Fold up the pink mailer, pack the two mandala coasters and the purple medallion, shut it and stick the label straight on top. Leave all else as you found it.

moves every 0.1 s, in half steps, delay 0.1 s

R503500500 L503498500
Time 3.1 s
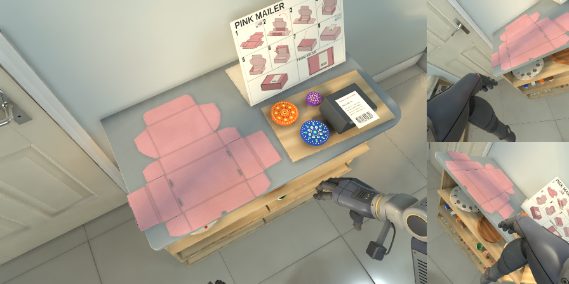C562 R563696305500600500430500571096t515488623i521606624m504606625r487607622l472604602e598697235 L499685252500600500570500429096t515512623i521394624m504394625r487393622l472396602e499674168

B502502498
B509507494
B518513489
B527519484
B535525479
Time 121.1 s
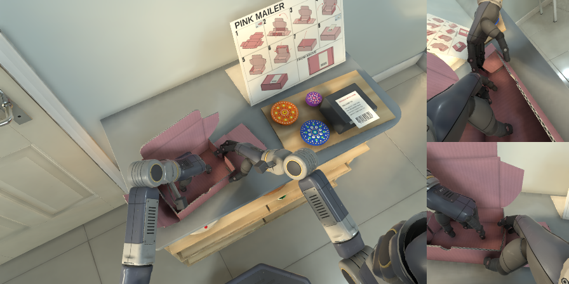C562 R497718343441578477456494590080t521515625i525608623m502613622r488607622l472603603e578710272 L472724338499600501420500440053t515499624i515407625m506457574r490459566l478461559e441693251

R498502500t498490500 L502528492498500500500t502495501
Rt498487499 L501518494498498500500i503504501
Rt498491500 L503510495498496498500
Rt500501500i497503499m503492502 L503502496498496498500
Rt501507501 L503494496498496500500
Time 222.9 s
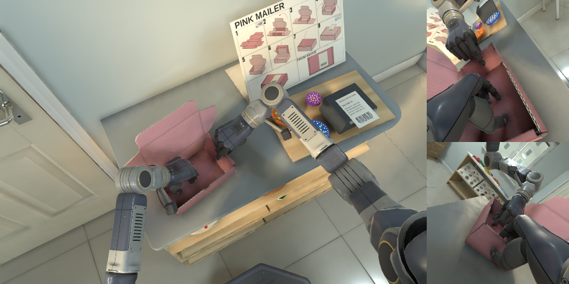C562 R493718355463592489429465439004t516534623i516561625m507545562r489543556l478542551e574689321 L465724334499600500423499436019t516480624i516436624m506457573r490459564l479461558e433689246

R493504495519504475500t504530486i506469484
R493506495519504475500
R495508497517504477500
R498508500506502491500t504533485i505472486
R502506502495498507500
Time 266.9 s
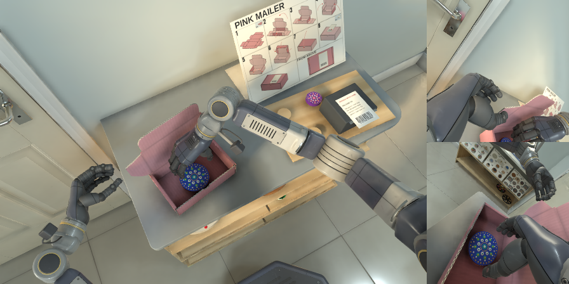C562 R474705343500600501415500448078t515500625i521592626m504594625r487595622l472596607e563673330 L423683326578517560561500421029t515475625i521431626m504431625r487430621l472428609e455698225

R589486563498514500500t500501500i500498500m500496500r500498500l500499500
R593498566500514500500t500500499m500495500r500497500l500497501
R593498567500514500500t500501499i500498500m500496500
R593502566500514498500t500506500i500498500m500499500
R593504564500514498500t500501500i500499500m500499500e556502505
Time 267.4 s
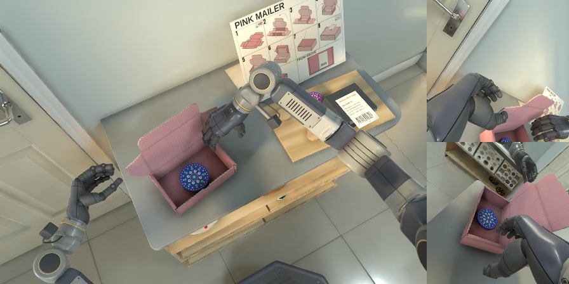C562 R498702361499600500408499460073t515503625i521591626m504591625r488591622l472593608e579676333 L423683326578517560561500421029t515475625i521431626m504431625r487430621l472428609e455698225

R594506562500514500500t500506500i500497500m500497500e556502503
R596510560500514500500t500498500i500500499m500499500l501499501e551502498
R596512558500516500500i500501500e545502497
R596514558500516500500l501500500e543498498
R596514558500514498500l500501500
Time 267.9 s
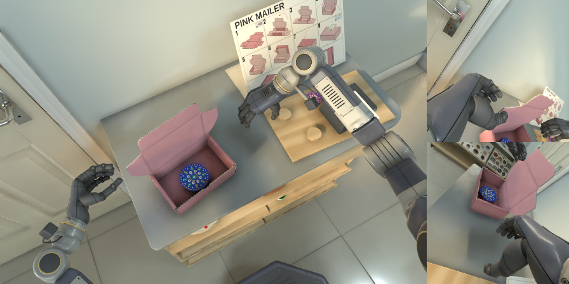C562 R524704378499600500404499473071t515504625i521590625m504590625r488591622l473591609e594678333 L423683326578517560561500421029t515475625i521431626m504431625r487430621l472428609e455698225

R596512558500514498500
R596512558500514500500
R596514558500514500500
R596514558500516500500
R595512558500516498500
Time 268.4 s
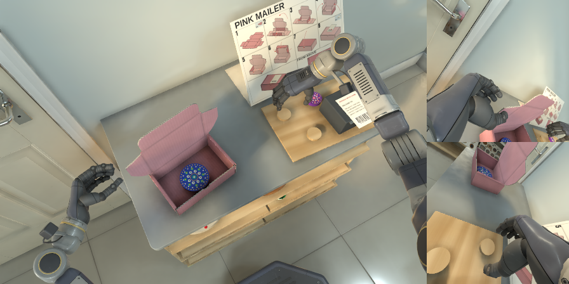C562 R551709395499600500401499487072t515504625i521591626m504590625r488591622l473592608e604675333 L423683326578517560561500421029t515475625i521431626m504431625r487430621l472428609e455698225

R587512554502514498500
R575510546502512500500
R544504525
R515498507
R500498498500500498500
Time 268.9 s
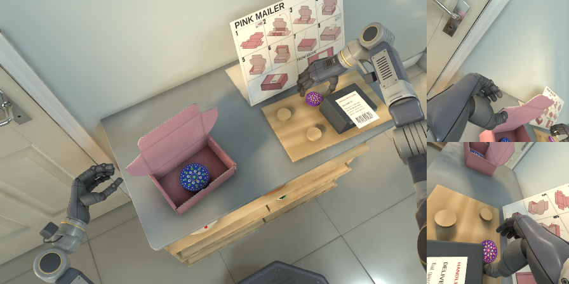C562 R569711406499600500400499497072t515504625i521591626m504590625r488591622l473592608e608668336 L423683326578517560561500421029t515475625i521431626m504431625r487430621l472428609e455698225

hold
R501502496
R500518498
R500534498
R500538498
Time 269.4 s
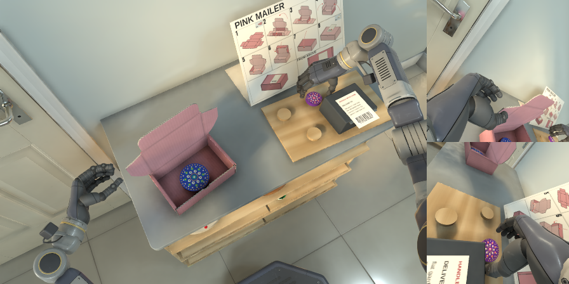C562 R569714406500600500400500497072t515504625i521591626m504590625r488591622l473592608e607668336 L423683326578517560561500421029t515475625i521431626m504431625r487430621l472428609e455698225

R500534498
R500520498
R501506496
hold
hold
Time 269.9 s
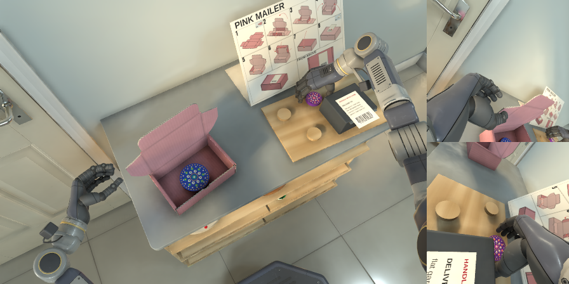C562 R569720406500600500400500497072t515504625i521591626m504590625r488591622l473592608e606670336 L423683326578517560561500421029t515475625i521431626m504431625r487430621l472428609e455698225

Rt500502500i500498500m500496500r500496500l500494501
Rt500510500i500490500m500488500r500488500l500486501
Ri500490500m500488500r500488500l500487501
Rt500510500i500490500m500489500r500489500l500496500
Rt500508500i500496500r500495500l500498500
Rt500502500i500495500r500497500l500498500
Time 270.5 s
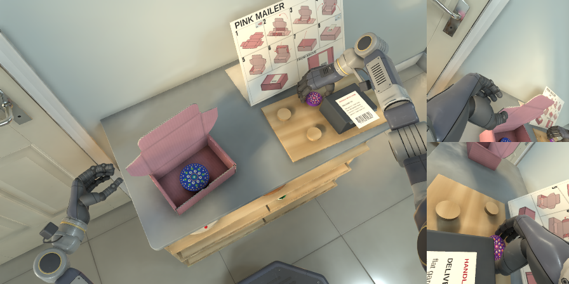C562 R569720406500600500400500497050t515513625i521580626m504577626r488578622l473579610e606670336 L423683326578517560561500421029t515475625i521431626m504431625r487430621l472428609e455698225

Rt500502499i500498499m500498499r500496500l500495500
Rt500510498i500494499m500496499
Rt501520496i500491498m500494498
Rt501520497
Rt501522496i500487498m500490498r500496500l500497500
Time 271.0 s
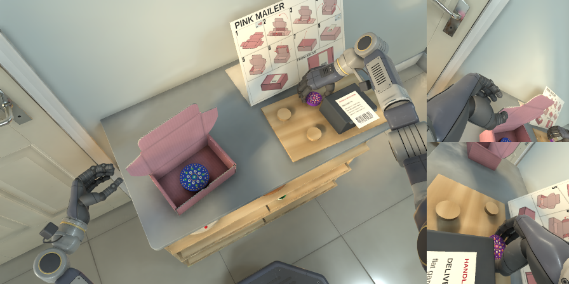C562 R569720406500600500400500497045t516516624i521577625m504576625r488572622l473574609e606670336 L423683326578517560561500421029t515475625i521431626m504431625r487430621l472428609e455698225

Rt501521496
Rl500497500
hold
Rt500519497i499488499m501491498
Ri499489499
R498490498t500518497m501492498e505492503
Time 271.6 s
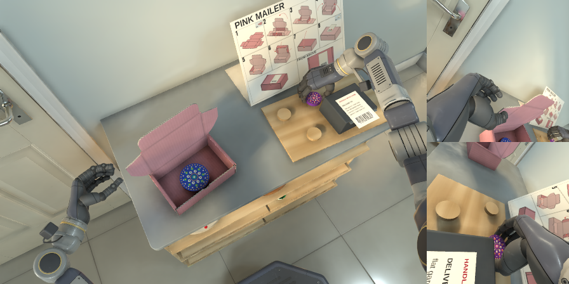C562 R569720406500600500400500497045t516516624i521576625m504575626r488568622l473571609e606670336 L423683326578517560561500421029t515475625i521431626m504431625r487430621l472428609e455698225

R497450495t501516497i500491498
R490412490t501513498i500492498m500493498
R459418469500494500500t500512499i500493499
R424446450500488500500
R402474438500484500500t501516498i499492499
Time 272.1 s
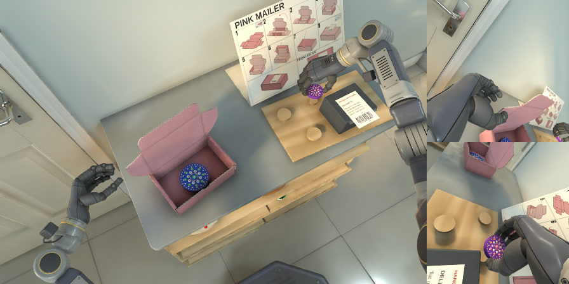C562 R565706404500600500400500495045t515515624i521576625m504575625r488568622l473571609e608669336 L423683326578517560561500421029t515475625i521431626m504431625r487430621l472428609e455698225

R399490433500484500500e473526493
R397496433500484500500t501515498e468520496
R397496433500484502500t501514498i500493499e462516498
R397494433498484502500e457512502
R399496433498484500500e453508503
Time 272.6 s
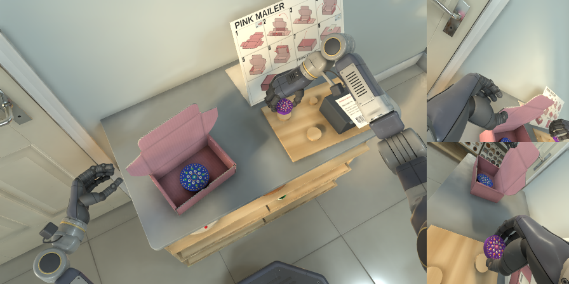C562 R537703386500600501402500480045t515515625i521576625m504575625r488568622l473571609e601676333 L423683326578517560561500421029t515475625i521431626m504431625r487430621l472428609e455698225

R399496435500484500500e451502502
R399494435500484502500
R400496431500484502500t500513498
R400496429500484500500
R402496427500484500500
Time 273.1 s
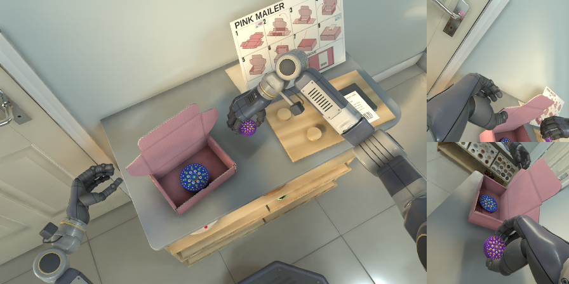C562 R509702368500600500406500465045t515515625i521576625m504575625r488568622l473571609e587676334 L423683326578517560561500421029t515475625i521431626m504431625r487430621l472428609e455698225

R404498428500484502500
R404498428502484502500t500515498e438484496
R407502426502484502500
R414520432500486502500
R426540442500488502500
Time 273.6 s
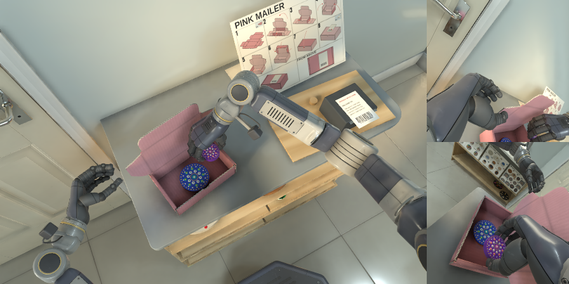C562 R481702348500600500413500451045t515515624i521576625m504575625r488568622l473571609e569673333 L423683326578517560561500421029t515475625i521431626m504431625r487430621l472428609e455698225

R458564465
R488580487500498500500
R504564499
R506536501
R504514499
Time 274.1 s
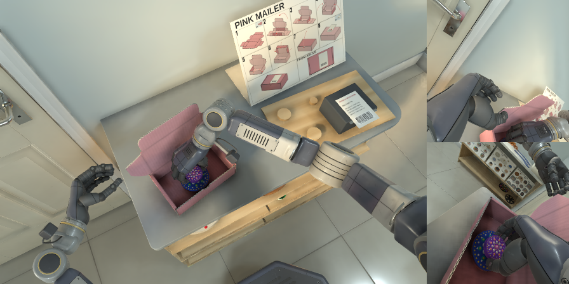C562 R471718340501600500416500446045t515515624i521576625m504575625r488568622l473571609e560677327 L423683326578517560561500421029t515475625i521431626m504431625r487430621l472428609e455698225

hold
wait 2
Rt500511499i499495499m501495499
Rt500504500i500498500m500498500 L504498501
Rt500499500i500501500m500501500r500501500l500501500 L502498500
R502494500t500498500i500502500m500502500r500503500l500503500 L502498500
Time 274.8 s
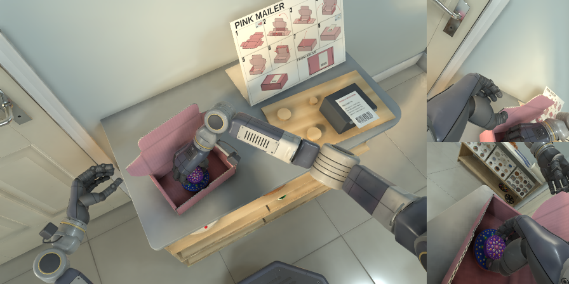C562 R471720340500600500416500446047t515514625i521576625m504575625r488568622l473571609e561677326 L423683326578517560561500421029t515475625i521431626m504431625r487430621l472428609e455698225

R502456500t500497500i500504500m500504500r500504500l500504500 L502498502
R500414498500502500500t500496500i500504500m500504500r500505500l500505500e500468520
R504394493500512500500t500493500i500509500m500510500r500516500l501514500e507468524 L502498500500498500500
R508394489500524500500t500495500i500507500r500514500l501512500e512476521 L507498504
R509400485500540500500t500498500r500510500 L529504518
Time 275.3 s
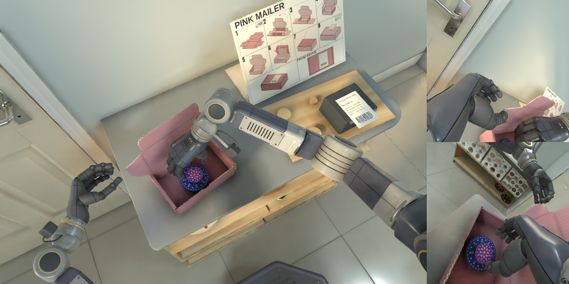C562 R471702339500600500412500452062t515507625i521584626m504584626r488581622l473583610e561673330 L423683327578517561562500421029t515475625i521431626m504431625r487430621l472428609e455698226

R507406483500554500500l499504499 L550510536
R505410485500560500500 L560512545
R500412490500560500500 L560510545
R486420499498560500500 L557510542
R469428512498560500500 L550510535
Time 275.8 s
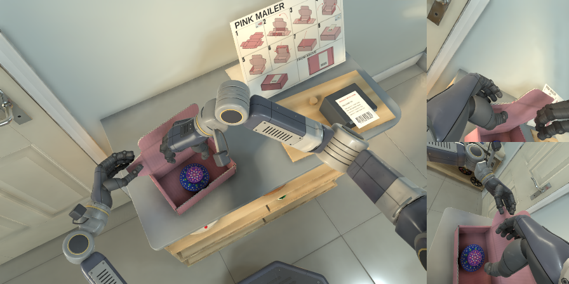C562 R471677336500600501400500501065t515507625i521587625m504587625r487587622l472589609e563668334 L436686338578517561562500421029t515475625i521431626m504431625r487430621l472428609e460701228

R454436527500560500500 L531504520
R444444538500560500500
R444450538500556500500l501499501e438430484 L502498498
R450458535502548500500l501500500e447432481
R471474521502530502500
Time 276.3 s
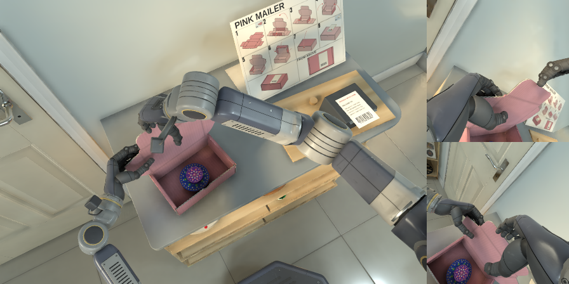C562 R457661345501600500416501554065t515507625i521587625m504587625r488587622l473589609e548651332 L441687341578517561562500421029t515475625i521431626m504431625r487430621l472428609e462702230

hold
hold
Rl499500500
hold
hold
hold
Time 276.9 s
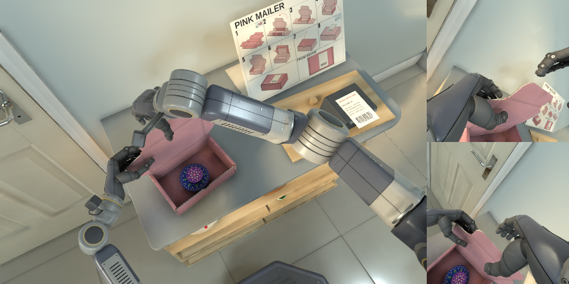C562 R454659347499600500421500561065t515507625i521587625m504587625r488587622l472589609e545646330 L441687341578517561562500421029t515475625i521431626m504431625r487430621l472428609e462702230

hold
hold
R504504499 Lt500494500i500506500m500505500r500505500l500505500
R504508499 L502496498500502500500
R504512499 Lt500494500i500506500m500505500r500505500l500505500
R502516498 Lt500495500i500506500m500505500r500505500l500505500
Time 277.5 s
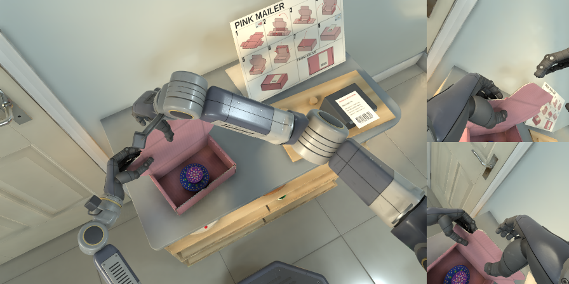C562 R455660347500600500421500561065t515507625i521587625m504587625r488587622l472589609e545647330 L441687341578517560561500421021t515471625i521435626m504435625r487434622l472432609e462702230

R502520498 Lt500495500i500506500m500505500r500505500l500505500
R505522497 Lt500495500i500507500m500505500r500505500l500505500
R505522497 Lt500495500i500507500m500505500r500505500l500505500
R507518497 Lt500495499i500507499m500505500r500505500l501505500
R518508483 Lt500494499i500505499m500505500r500505500l501505500
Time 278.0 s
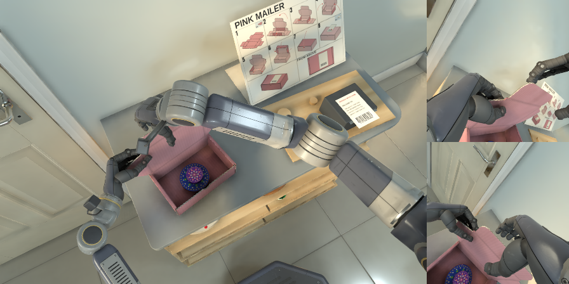C562 R455666346500600500421500561065t515507625i521587625m504587625r488587622l472589609e546651330 L441687341578517560561500421006t515464625i521445626m504442625r487441622l472440609e462702230

R527496469 Lt499500500i500502500m500505500r500505500l500505500
R532498462 Lt500493498i499505498m500501499r500507500l500507500
R533510460 Lt502478491i499512495m500503497
R530522463i500497500 Lt504465482i498517491m500506495r501505498
R525534468 Lt505461479i498516492m501507497r502507497l501503499
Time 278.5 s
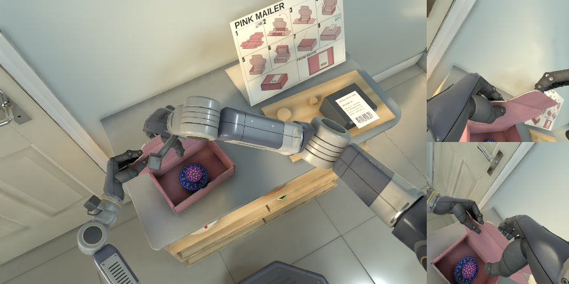C562 R461667339499600501421499561067t515507625i521591625m504587625r488587622l472589609e550656332 L441687341578517560561500420000t515464625i521451625m504448624r487449623l472448610e462702230

R519546475i501493501
R516554483i501492501m500498500e518528500 Li497514493m500504498
R508554491i500493501e515524499 Lr501507496
R504546499i500493500m500497500 Li497515492m500505497
R502538502i500498500 Ll502503499
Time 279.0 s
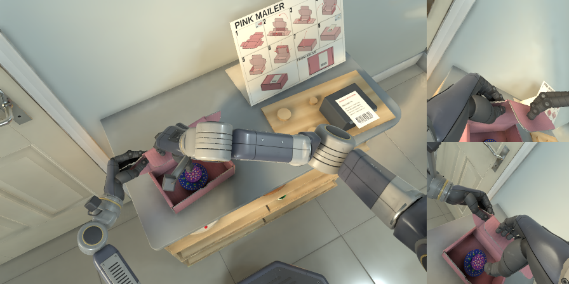C562 R464677333498600501421497561066t515507625i521586626m504589625r488587622l472589609e554664331 L442687341578517560560501420000t515463624i522452624m504449623r488448623l472448610e462702230

R499528504i500502500m501497501
R502504500i500504500r500501500
R507474493m500501501
R513440488m500502500r500502500 Lt505465481i497518491r501506497
R515422485m499503500
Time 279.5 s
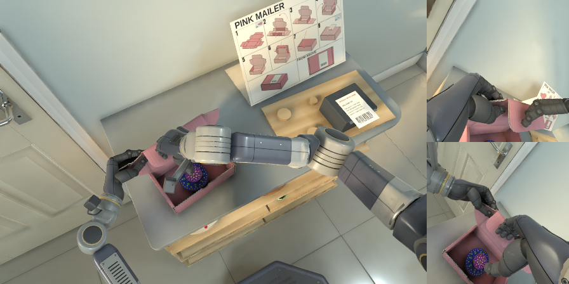C562 R465679333499600501421499561064t515507625i521586626m505585625r488587622l472589609e555665331 L441687341578517560561501421000t515462624i522450625m504449623r488449622l473449609e462702230

R511444488
hold
R502498498
Rm500499500
hold
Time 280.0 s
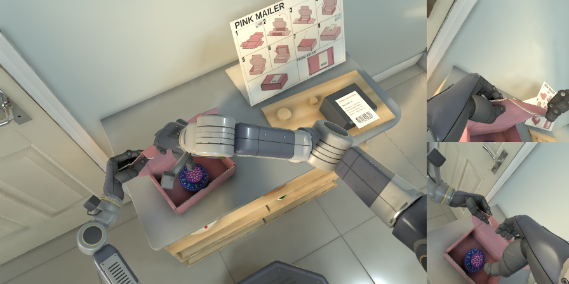C562 R466668331500600500421500561065t515507625i521587626m504588625r488588621l472589609e552659332 L441687341578517560561500421000t516462624i522450625m504449623r488449621l473450609e462702230

hold
L504498499i497519490m500506497r501505498l500501499
L506498499
hold
hold
hold
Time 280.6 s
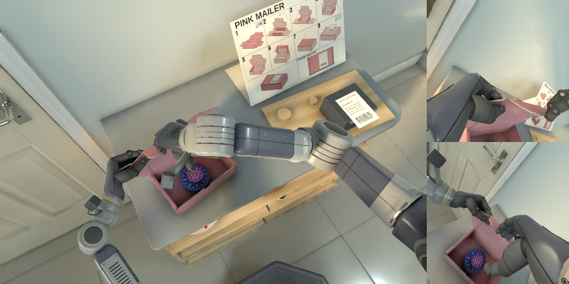C562 R466668331500600500421500561065t515507625i521587626m504587625r488588621l472589609e552659332 L441687341578517560561500421000t516462624i521450625m504449623r488450621l473451608e462703230

R533496529490504508500t500507500i500492500m500492500r500491500l500491500 Lt502481493i499510496m500503499r500502499
R564496560480508518500t500511500i500489500m500488500r500488500l500487500e575538523 Lt501500500i500501500m500501500r500500501
R584496580475510525500t500511500i500489500m500488500r500488500l500488500e596548521 Lt500501500i500499500m500498500r500498500l500498500
R589494583474512527500t500510500i500490500m500490500r500490500l500495500 Lt500502500i500497500m500497500r500497500l500497500
R589496583472512527500t500508500i500494500m500495500r500495500l500495500 Lt500502499i500494500m500496500r500496499l499495500
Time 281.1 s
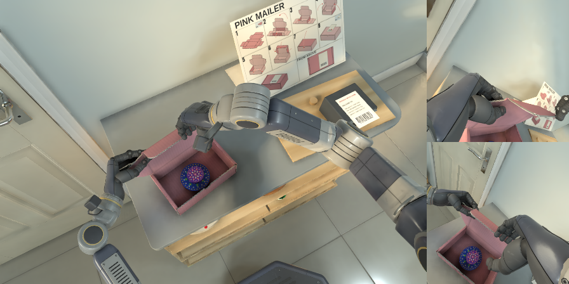C562 R479667344485598486425498566042t515517625i521575626m504574625r488575622l472576609e565666335 L442687341578517560561500421001t515464625i521449625m504448623r488449622l473450608e462702230

R587498585472512527500t500503500i500496500m500496500r500496500 Lt500507500i500490500m500491501r500492499l499488501
R575504593472514529500m500499500 Lt500512500i500484500m500486501r500483500l500486501
R558516599469514531500t500505498i500496499m500497499 L497498495t500509500i500488500m500488501l500488501
R525536601469514531500t500502500i500499500m501500500 L472494476m500492501l500491500e485494491
R492552592472512527500t500501500 L451492458497500504500l500494500e476490485
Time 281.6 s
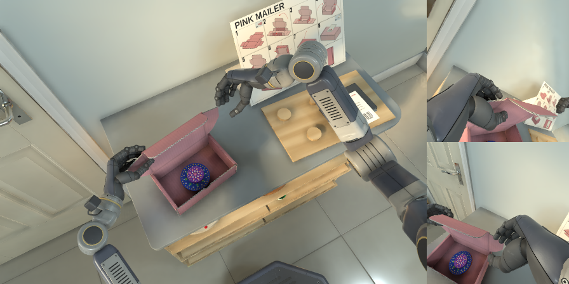C562 R497669369456582464434498575028t515525624i521568625m504569625r488570622l472572609e583679332 L441686341578517560561500421028t515475624i521432625m504433624r488431622l472433609e462702230

R465562552480508518500m500501500 L464494466486500518500e470484488
R453564509490506510500 L489496485473500533500
R453560480 L503496496467500540500
R459552471 L506498501467500542500
R476530479 L509500504467500542500
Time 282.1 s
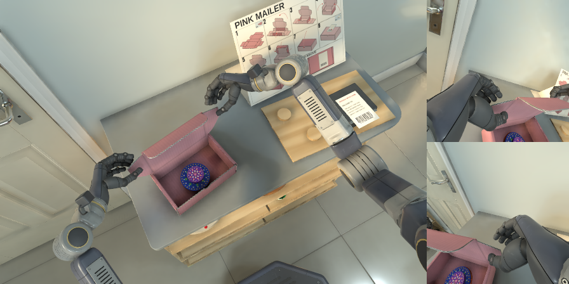C562 R487685376444571456439500579030t515524624i521569626m504569625r488570622l472572609e580684327 L434687335570547554561499421030t515476624i521431625m504431625r488430622l472429609e454698227

L509500506470500539500
L507500504483500525500
hold
R501498496
hold
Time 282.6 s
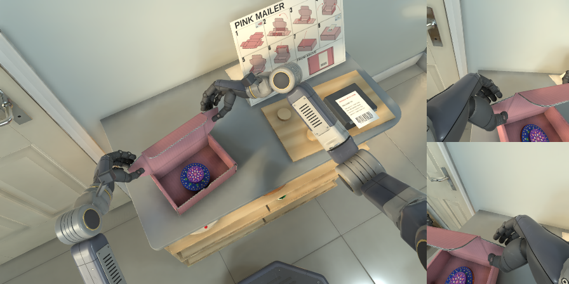C562 R485688375444571457439500579030t515524624i521569626m504569625r488570622l472572609e579686325 L435688336556571543562500421030t515476624i521431625m504431625r488430622l472429609e447692229

hold
hold
L500498498
hold
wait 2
Rt500505500i500494500m500496500r500495500l500495500 Lt500495500i500505500m500504500r500505500l501505500
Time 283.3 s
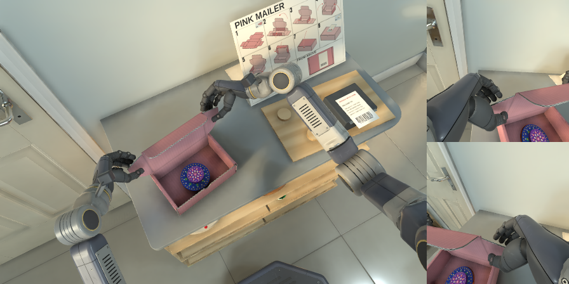C562 R485688375444571457439500579030t515524624i521569626m504569625r488570622l472572609e579686325 L435688336556570544561500421030t515476624i521431625m504431625r488430622l472429609e447692229

hold
Rt500505500i500493499m500496500r500495500l501495500 Lt500495500i500505500m500505500r500505500l500505500
Rt500504500i500493499m500496500r500495500l501495500 Lt499496500i500505500m500505500r500505500l500505500
Rt500504500m500496500r500495500l500495500 Lt499497500i500505500m500505500r500505500l500505500
Rt500504500i500496500m500496500r500495500l500495500 Lt500497500i500505500m500505500r500505500l500506500
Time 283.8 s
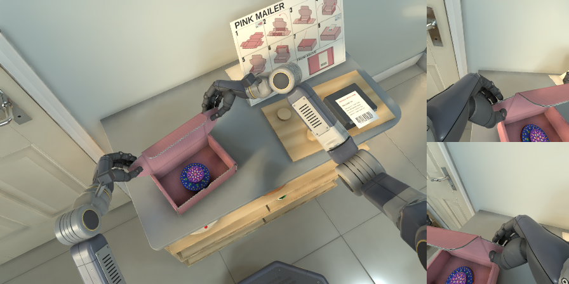C562 R485688375444571457439500579016t515531624i521559625m504564625r488562622l473564609e579686325 L435688336556570544561500421017t515469624i521438625m504438625r488437622l472436609e447692229

Rt500504500i500497500m500496500r500495500l500495500 Lt500496500i500505500m500505500r500505500l500506500
Rt500504500i500496500m500496500r500495500l500495500 Lt500496500i500505500m500505500r500505500l500506500
Rt500504500i500496500m500495500r500495500l500495500 Lt500496500i500505500m500505500r500505500l500506500
Rt500505500i500496500m500495500r500495500l500495500 Lt500496500i500506500m500505500r500505500
R502500500t500501500i500496500m500495500r500496500l500496500 Lt500496500m500505500r500505500
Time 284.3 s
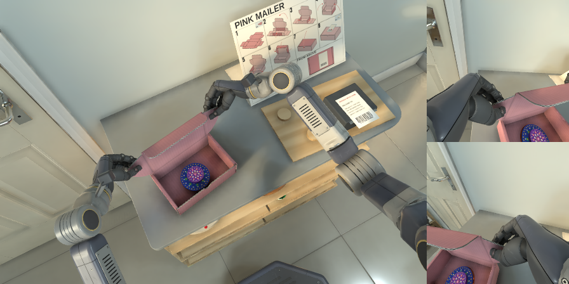C562 R485688375444571457439500579004t515536625i521554625m504557625r488554622l472556609e579686325 L435688336556570544561500421004t515464624i521446626m504445625r488445622l472446610e447692229

Rt500499500i500498500m500495500 L502500500t500495500
R502500498t500503499i500499500m500501500r500496500l500496500 Lt500496499i500503499m500500499r500506500l500504500
Rt500509497i499498499m500501499r500497500 Lt501492497i500505498m501500499
Rt500513496i499496498m500500499r500498499 Lt501489496i500506498m501501499r500502499
Rr500497499 Lr501503499
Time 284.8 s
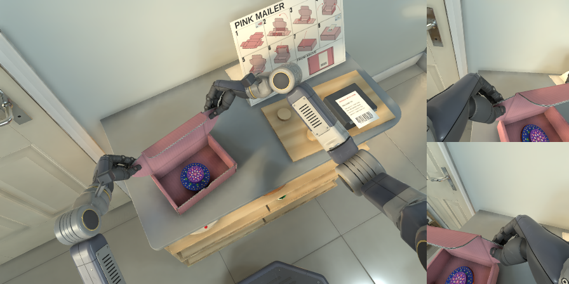C562 R485688375444571457439500579001t516538624i521552626m504554625r487551623l472551609e579686325 L435688336556570544561500421000t515463625i521449626m504448625r487451623l472450610e447692229

Ri500495498 Lt501489496i499507497m500503499
Rt500510497 Lr500503499
R504500501r501496498 L504498499
Lt500489497m500501500
L504498501
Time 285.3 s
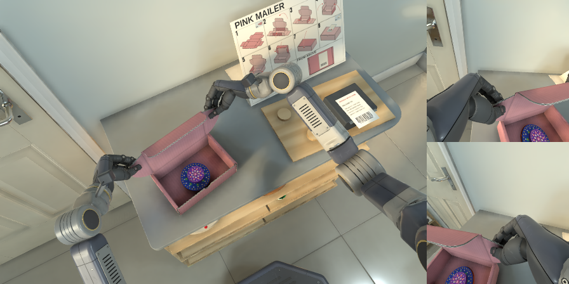C562 R485688375444571457439500579000t516539624i521553625m504553624r487550622l472550609e579686325 L435688336556570543561500421000t515463624i521449625m504449625r487451622l472451609e447692229

hold
R504500501
L504500501
R507500495500514500500 L507500497498488500500
R511500488500536500500 L514500491498464502500
R512502480498552500500 L519500485500448502500i499506498m500502499r501504498
R513500478498556500500 L522500484500444500500
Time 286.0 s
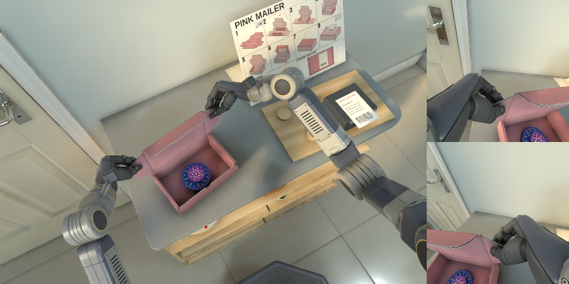C562 R486688374439571464449500586000t516539624i521553625m504553624r487551622l472550609e580690322 L436688335550571549571500429000t515463625i521449625m504449625r487450623l472451609e449694228

R508502479500554500500 L521500488500444500500e540526504
R504502480500550502500 L520500494500448500500
R500502480498548502500e487516473 L519502496500452498500
R500502478498548500500 L521502496500454498500
R497500475500544500500 L525500497500458500500
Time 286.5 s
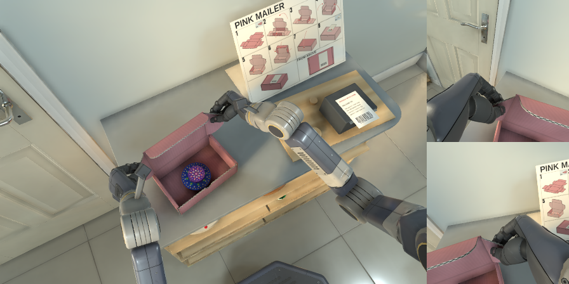C562 R487688371429570497496500600000t515538624i521552625m504553624r487552623l472550609e580698311 L439688333520571568596500472000t514463625i520449625m504449625r486450623l472451609e460701229

R493502474500536500500 L529500500500462500500
R487500473498530500500 L527500505500468500500
R483500472498526500500 L529500510500474500500
R481502474500522502500t500508497m500499499 L529502510500480500500
R483504474502516502500 L529504508502484500500
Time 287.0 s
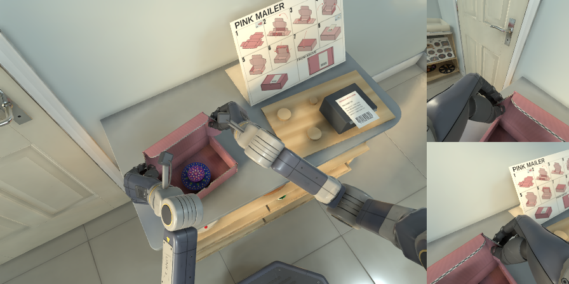C562 R486688366433571521530500595000t516540624i521555626m504553625r487549622l472550609e573699308 L444688333496571571600500505000t515462624i521446626m504449625r487453621l472451609e463701238

R492508468504508503500 L531508500504490503500
R504516462505502505500t498506498m500499500 L533516486505498505500e520514482
R510522459507498505500 L533524476507502505500e531524459
R512528462509496506500 L531528478509504506500t498492497i500512496r500499501e545528450
R511532467510496510500 L528532481511504508500
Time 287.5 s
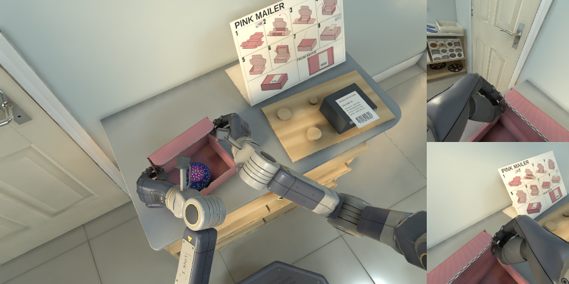C562 R488690360432566532540496592001t516541624i522559627m504554625r488547621l472550609e574702302 L449690330486567573599504516000t516460624i521443627m504448625r488455620l472451609e468704236

R508536469516496513500 L526536481516504511500
R508540471518496514500 L526538483518504514500
R505540473518496514500 L523536488518504514500
R505542476518496514500t498505499i499487496r500501500 L520536490520502514500
R504544478519496516500 L518538489521502516500
